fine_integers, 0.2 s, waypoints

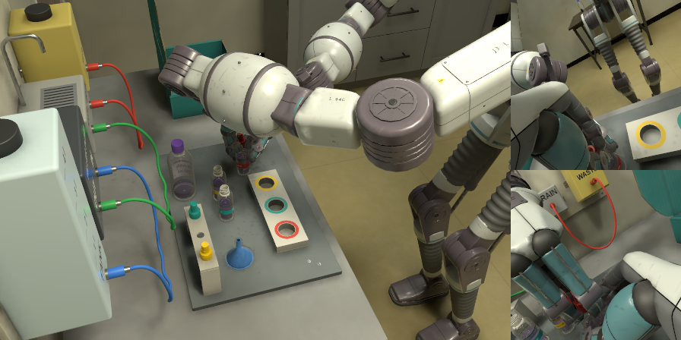R 650 -97 64, 50 71 -50, 82 -57 0, 25, tips 24 35 153, 31 81 155, 5 78 155. L 652 -86 105, 0 -1 -100, 97 26 0, 8, tips 26 -42 152, 30 -67 153, 6 -74 155. Base. Camera 890 853 901, -20 -71 -67, -96 29 -2
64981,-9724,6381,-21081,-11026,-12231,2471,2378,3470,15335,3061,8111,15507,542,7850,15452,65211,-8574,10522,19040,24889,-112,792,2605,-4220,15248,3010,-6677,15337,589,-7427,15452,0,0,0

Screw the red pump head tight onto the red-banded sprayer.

64958,-9563,6374,-21055,-11081,-12245,981,2282,6672,14234,2987,5917,14801,608,6915,15071,65275,-8788,10422,18822,25054,-111,845,2605,-4120,15248,3006,-6756,15423,589,-7527,15452,-7,-22,-1
